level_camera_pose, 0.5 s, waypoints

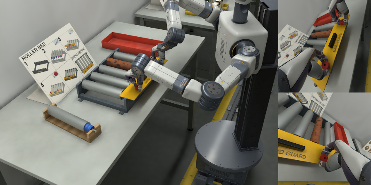R 58 923 1472, 0 100 0, -71 0 70, 21, tips 19 29 124, 24 64 124, 6 66 125, -9 41 63, -21 39 57. L -52 923 1260, 1 100 -1, 36 -1 -93, 22, tips 14 -29 123, 25 -65 125, 8 -67 125, -10 -40 64, -21 -39 58. Base. Camera 1032, -3 60 80, 100 5 0
R514731618500600500429500570021t500500500i500500500m500500500r500500500l500500500 L487731565501600499536499407022t500500500i500500500m500500500r500500500l500500500 B500500500

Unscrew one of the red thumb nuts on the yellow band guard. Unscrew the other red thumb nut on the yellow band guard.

R515730618500600500402500479007t494523492i498492498m500488496r499500495l500500496 L487730565500600500598500480007t508473490i496515496m497517494r500500494l500499495
